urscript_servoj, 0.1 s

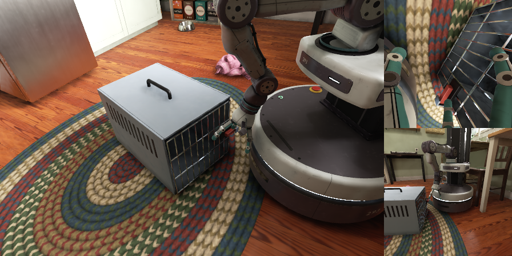R joints 11 81 132 -54 47, 337 -54 222, 36 -8 -93, 48 -84 25, 119, tips 0 -69 123, 59 34 123, -59 34 123. Torso joints 172. Camera 572 483 775, -14 -75 -65, -97 25 -8
servoj([0.1950, 1.4078, 2.3055, -0.9424, 0.8157])
rq_move(0)
set_thumb([0.000, -0.069, 0.123])
set_index([0.059, 0.034, 0.123])
set_middle([-0.059, 0.034, 0.123])
set_torso([0.172])

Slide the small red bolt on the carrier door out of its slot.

servoj([0.2704, 1.4752, 2.2508, -0.9606, 0.7444])
